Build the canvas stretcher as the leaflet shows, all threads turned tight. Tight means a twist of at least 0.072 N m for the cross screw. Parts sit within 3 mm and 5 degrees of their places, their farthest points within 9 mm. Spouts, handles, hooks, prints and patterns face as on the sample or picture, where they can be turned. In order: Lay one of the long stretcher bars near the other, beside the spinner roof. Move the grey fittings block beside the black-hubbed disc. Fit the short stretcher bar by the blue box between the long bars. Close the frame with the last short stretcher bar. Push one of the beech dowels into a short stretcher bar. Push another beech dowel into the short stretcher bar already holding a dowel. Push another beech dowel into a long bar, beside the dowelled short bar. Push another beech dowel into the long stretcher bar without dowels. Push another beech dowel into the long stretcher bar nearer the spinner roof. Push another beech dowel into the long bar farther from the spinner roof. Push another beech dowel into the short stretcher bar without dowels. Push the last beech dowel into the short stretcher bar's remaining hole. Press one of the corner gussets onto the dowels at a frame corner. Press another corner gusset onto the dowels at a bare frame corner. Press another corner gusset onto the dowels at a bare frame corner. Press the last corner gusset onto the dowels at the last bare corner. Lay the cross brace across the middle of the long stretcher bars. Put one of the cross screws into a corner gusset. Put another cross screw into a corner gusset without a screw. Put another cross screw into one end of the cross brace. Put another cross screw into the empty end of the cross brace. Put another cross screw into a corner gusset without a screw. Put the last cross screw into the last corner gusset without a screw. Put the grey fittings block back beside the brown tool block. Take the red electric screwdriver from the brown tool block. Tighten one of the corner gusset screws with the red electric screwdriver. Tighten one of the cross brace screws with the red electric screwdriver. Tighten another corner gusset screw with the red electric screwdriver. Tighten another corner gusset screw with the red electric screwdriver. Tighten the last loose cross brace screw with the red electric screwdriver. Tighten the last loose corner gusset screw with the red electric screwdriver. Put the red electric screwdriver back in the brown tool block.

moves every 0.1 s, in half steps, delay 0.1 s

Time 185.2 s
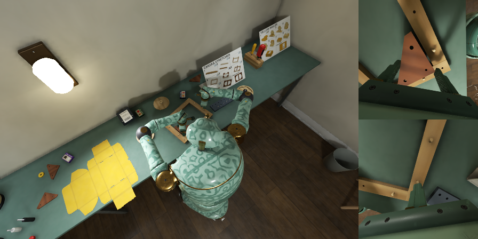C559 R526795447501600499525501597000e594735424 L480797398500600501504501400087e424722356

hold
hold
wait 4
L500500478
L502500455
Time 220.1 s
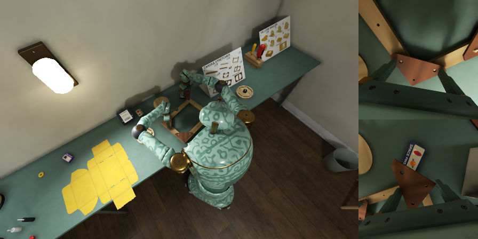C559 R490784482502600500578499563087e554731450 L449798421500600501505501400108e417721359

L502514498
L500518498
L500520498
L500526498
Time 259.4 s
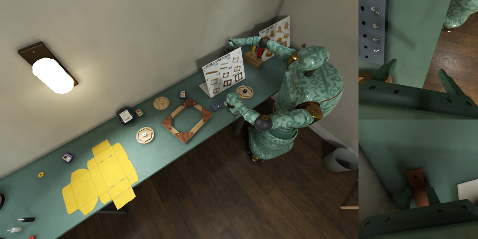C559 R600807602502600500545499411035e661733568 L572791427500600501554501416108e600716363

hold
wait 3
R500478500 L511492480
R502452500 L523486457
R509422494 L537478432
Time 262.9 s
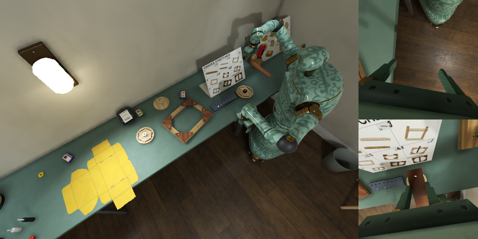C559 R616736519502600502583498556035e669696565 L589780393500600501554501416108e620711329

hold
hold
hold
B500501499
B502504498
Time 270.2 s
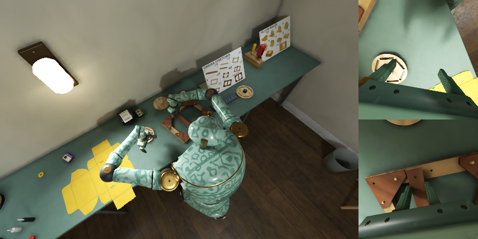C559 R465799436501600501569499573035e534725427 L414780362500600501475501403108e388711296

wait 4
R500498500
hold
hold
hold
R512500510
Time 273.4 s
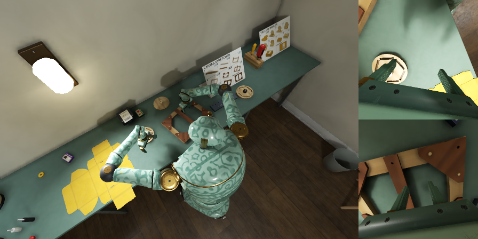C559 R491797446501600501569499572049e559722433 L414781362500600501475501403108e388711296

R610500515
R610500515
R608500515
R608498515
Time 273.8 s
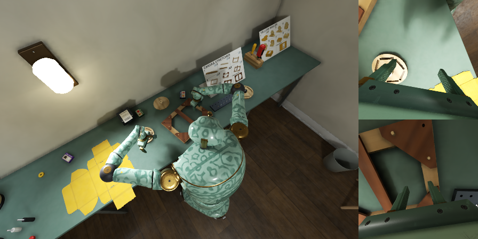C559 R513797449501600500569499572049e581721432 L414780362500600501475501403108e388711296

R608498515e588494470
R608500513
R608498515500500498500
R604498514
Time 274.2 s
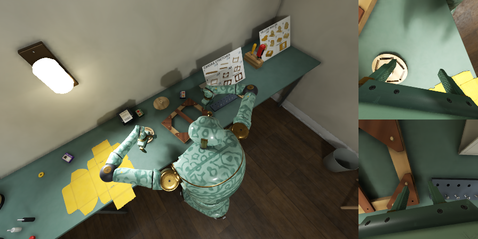C559 R536797451501600500569500572049e600721426 L414780362500600501475501403108e388711296

R592500512
R573502509
R548506506
R523512504
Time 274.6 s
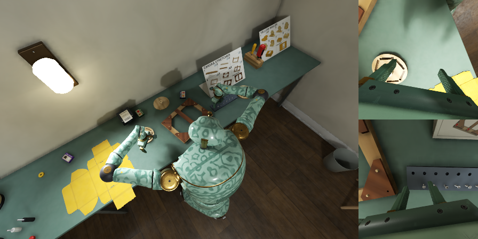C559 R555797454501600499569500573049e614724417 L414780362500600501475501403108e388711296

hold
hold
hold
R502500498500502500473
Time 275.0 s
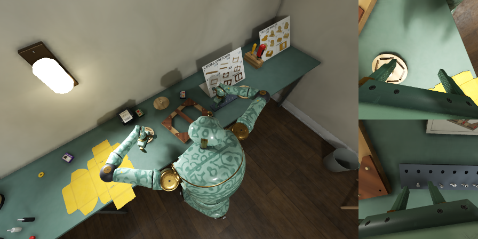C559 R557799454501600499569500573049e615724416 L414781362500600501475501403108e388711296

hold
R500500500500500500500
R500498500
hold
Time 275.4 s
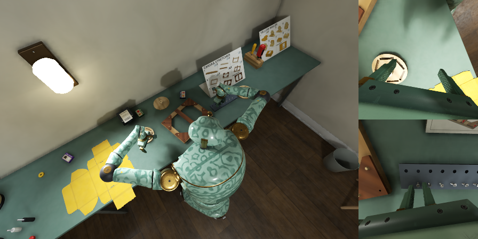C559 R558799454501600499569500572022e615724416 L414780362500600501475501403108e388711296

hold
R500506500
R500514498
R500516498
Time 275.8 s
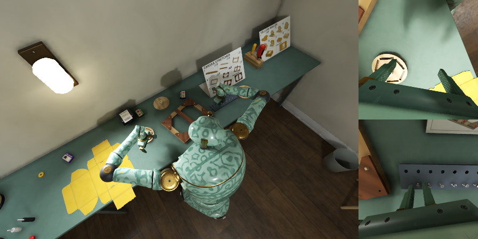C559 R558800454501600499569500572022e615725416 L414780362500600501475501403108e388711296

R500512500
R500506500
hold
hold
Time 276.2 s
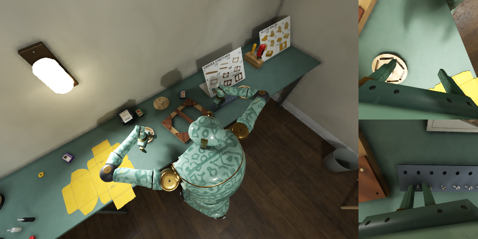C559 R557802454501600499569500572022e615725417 L414780362500600501475501403108e388711296

hold
R502498500500500500478
hold
hold
R500500498
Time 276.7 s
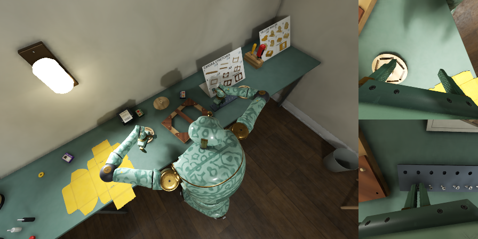C559 R558802454501600499569500572008e615725416 L414780362500600501475501403108e388711296

hold
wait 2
R498478498
R491458496
R459456487
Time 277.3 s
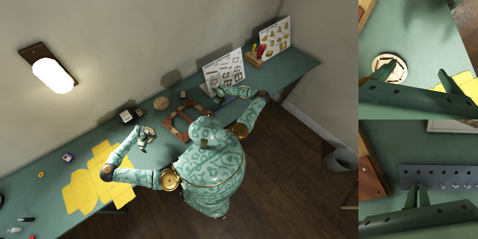C559 R557798454501600499569500572008e615724416 L414780362500600501475501403108e388711296

R427468477
R403482471e433474543
R397492468e423480545
R394496466e418486541
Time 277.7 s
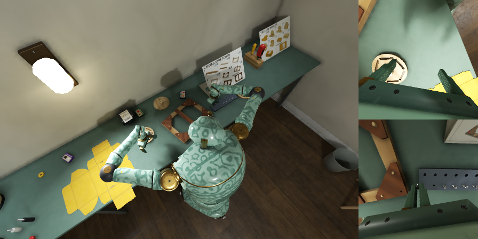C559 R542794450502600499569499572008e608721421 L414781362500600501475501403108e388711296

R394498466
R392496467
R394498466
R394498466
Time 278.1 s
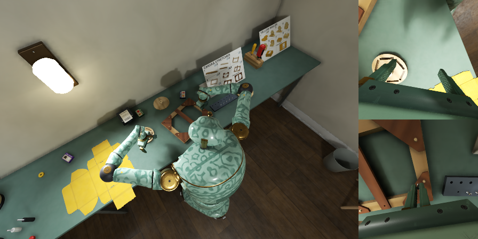C559 R519793443502600500569499572008e590719430 L414780362500600501475501403108e388711296

R397498468
R396498466
R394498466
R395498468
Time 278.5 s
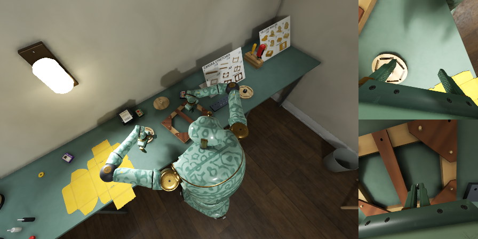C559 R497793437502600500569498572008e569719433 L414780362500600501475501403108e388711296

R395498468
R394498466
R397498468
R395496468
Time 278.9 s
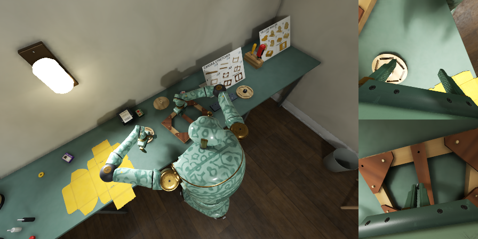C559 R475793430502600500569498572008e547721431 L414780362500600501475501403108e388711296

R395498468
R395498468
R397498470
R409498472
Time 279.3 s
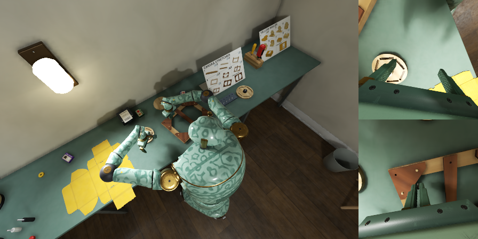C559 R453793424502600500569498572008e526723423 L414780362500600501475501403108e388711296

R425498477
R453504488
R477512496
hold
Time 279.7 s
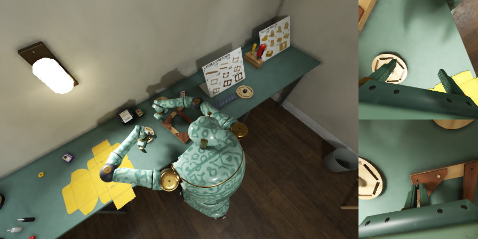C559 R439794420502600501569498572008e509727410 L414781362500600501475501403108e388711296

hold
hold
hold
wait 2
R500500502
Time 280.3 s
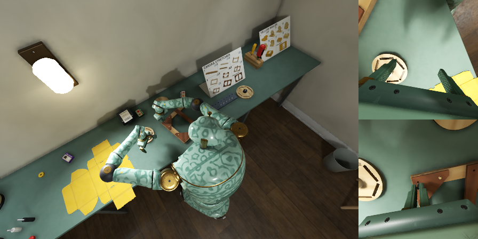C559 R439794420501600501569498572008e509727410 L414781362500600501475501403108e388711296

hold
hold
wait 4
R502500500
R502506498502500500500
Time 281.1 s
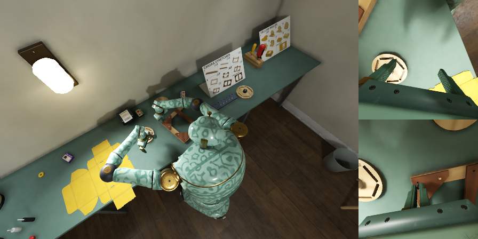C559 R439794420501600501569498572008e509727410 L414781362500600501475501403108e388711296

R500510498504500497500
R500512498504500497500
R500510498
R502510500
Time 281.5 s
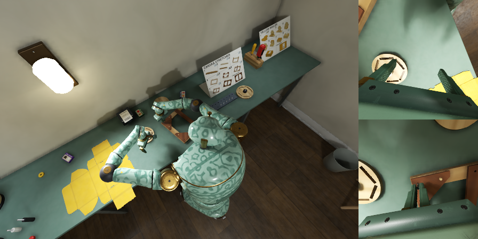C559 R439796420503600503569496572008e508728409 L414781362500600501475501403108e388711296

R502510500
R502510500
R500510498
R500510498
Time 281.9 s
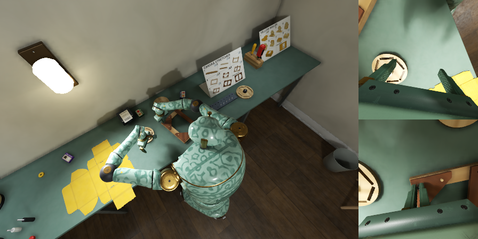C559 R439799420503600503569496572008e508729408 L414781362500600501475501403108e388711296

R500510498
R502510500
R502506500
hold
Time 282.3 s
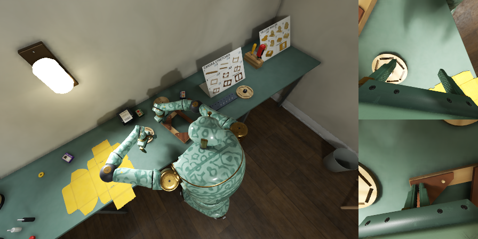C559 R439801420503600503569496572008e508731408 L414781362500600501475501403108e388711296

hold
R502500500500500500514
hold
hold
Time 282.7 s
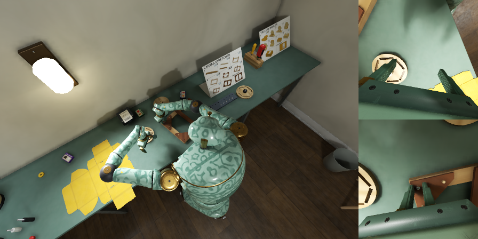C559 R439801420503600503569496572022e508731408 L414781362500600501475501403108e388711296

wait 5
R500498498
hold
hold
hold
R511484502
R523470506
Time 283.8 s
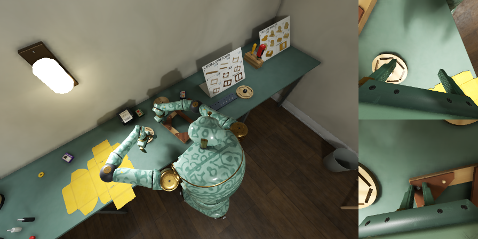C559 R439801420503600503569496572022e508731408 L414781362500600501475501403108e388711296

R556472518
R587486529
R606496536
R610500535
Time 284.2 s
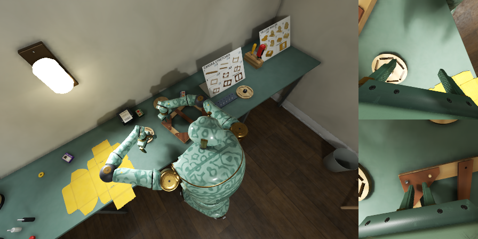C559 R449797423503600503569496572022e519726418 L414781362500600501475501403108e388711296

R612500535
R612498535
R612498537498500500500
R612500537
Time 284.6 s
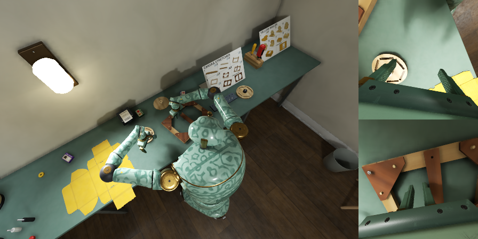C559 R472797430502600503569496572022e541723430 L414781362500600501475501403108e388711295

R612500537
R612500535
R612498537
R610500537
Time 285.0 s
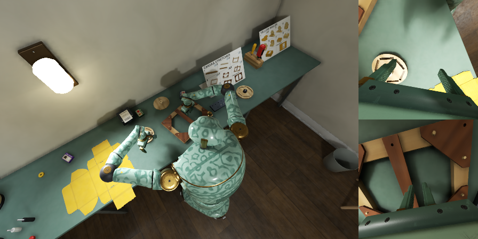C559 R495797437502600502569498572022e564721434 L414781362500600501475501403108e388711296

R610500535
R610500535
R610498535
R610500535498500498500e590496469
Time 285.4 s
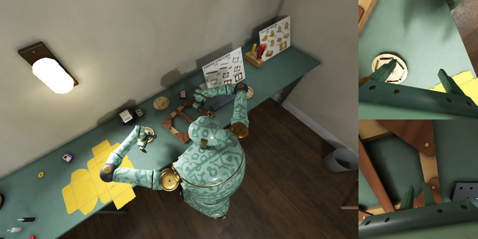C559 R518797444502600501569498572022e586721431 L414781362500600501475501403108e388711296

R612500535
R610498535
R610498535
R608498535
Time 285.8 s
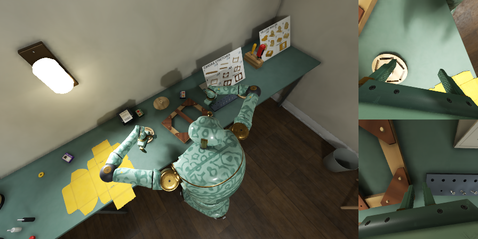C559 R541797451502600500569499572022e604721423 L414780362500600501475501403108e388711296

R597500531500500500500
R582500526
R552506515
R526512508
